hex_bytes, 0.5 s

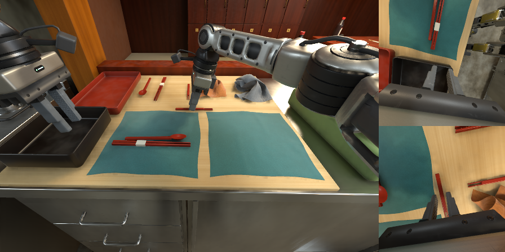R 11 293 465, -24 97 0, -1 0 100, 22. L -251 205 262, 18 98 -1, -3 0 -100, 26. Base. Head 0 40. Camera 315, 0 64 77, 100 0 0

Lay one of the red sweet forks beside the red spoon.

7EA80D84F800800800DB8800800800800800800C36800800800800800
